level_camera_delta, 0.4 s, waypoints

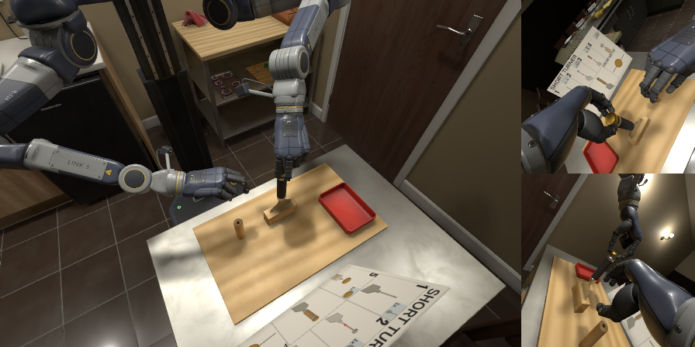R -86 548 377, 57 82 4, 82 -57 7, 43, tips 15 18 124, 24 77 125, 6 76 125, -10 40 66, -21 39 60. L 36 480 397, 0 100 0, -1 0 100, 20, tips 15 -30 124, 24 -64 125, 6 -65 125, -10 -43 56, -22 -42 51. Base. Camera 1521, -3 78 62, 100 4 0

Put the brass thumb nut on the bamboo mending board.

R500500500500500500501t500500500i500500500m500500500r500500499l500500501 L501499499500420500485t502482495i498509497m500508498r500500500l500500500 B500500500
